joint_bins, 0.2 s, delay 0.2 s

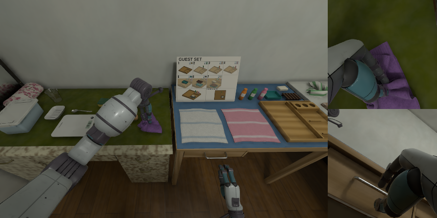R joints 6 45 -38 96 -120 -72 148, 465 -312 657, 97 1 -24, 24 0 97, 26, tips 21 35 153, 30 81 154, 5 81 154. L joints 65 21 -39 92 30 -106 65, 729 91 766, -41 -22 -89, -77 -43 47, 3, tips 19 -44 154, 29 -65 154, 6 -69 155. Torso joints 438. Base. Head 0 46. Camera 216 0 1394, 70 0 -72, 0 -100 0

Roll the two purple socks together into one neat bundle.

128 128 128 128 128 128 128 56 128 128 128 128 128 128 128 128 128 128 128 128 128 128 128 128 86 129 131 128 128 125 127 128 126 128 128 128 128 128 128 128
